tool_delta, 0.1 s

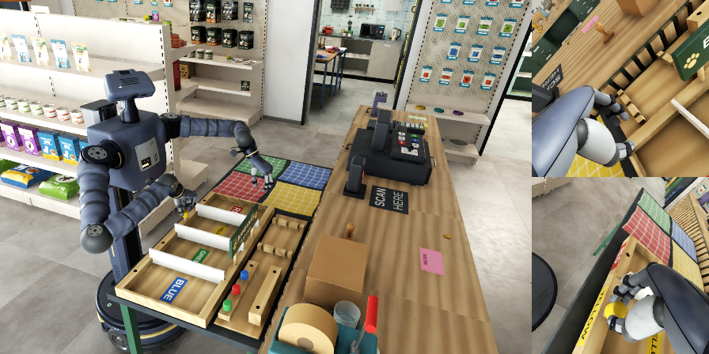R -301 847 1193, 2 100 -1, 36 0 93, 17, tips 14 28 124, 25 58 125, 5 63 125, -10 43 56, -22 42 51. L 18 751 1266, 0 100 0, -87 -1 50, 30, tips 15 -24 125, 24 -69 126, 6 -69 126, -10 -40 66, -21 -39 60. Base. Camera 929, 3 49 87, 100 -5 0

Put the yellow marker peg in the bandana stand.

R500500503500500500485t502517495i498492497m500490496r500500500l500500500 L500500500500500500499t500500500i500500500m500500500r500500500l500500500 B500500500
